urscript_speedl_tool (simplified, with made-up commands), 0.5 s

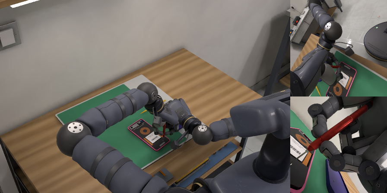R 108 960 1012, -26 64 73, -52 -73 45, 0, tips 35 65 102, 21 42 64, 5 40 64, -10 38 59, -22 38 55. L 89 950 867, -19 98 1, -96 -18 -21, 0, tips 18 -36 106, 19 -57 108, 6 -45 63, -10 -43 56, -22 -42 51. Base. Camera 1796, 2 66 75, 100 -2 0

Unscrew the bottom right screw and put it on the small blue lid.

right: speedl(in_tool([0.000, 0.000, 0.000, 0.00, 0.00, 0.00]), a=5)
right: rq_move(255)
right: set_thumb([0.000, 0.000, 0.000])
right: set_index([0.000, 0.000, 0.000])
right: set_middle([0.000, 0.000, 0.000])
right: set_ring([0.000, 0.000, 0.000])
right: set_little([0.000, 0.000, 0.000])
left: speedl(in_tool([0.002, 0.001, 0.000, -0.03, 0.09, -0.45]), a=5)
left: rq_move(255)
left: set_thumb([0.000, 0.000, 0.000])
left: set_index([0.000, 0.000, 0.000])
left: set_middle([0.000, 0.000, 0.000])
left: set_ring([0.000, 0.000, 0.000])
left: set_little([0.000, 0.000, 0.000])
set_base([0.000, 0.000, 0.000])
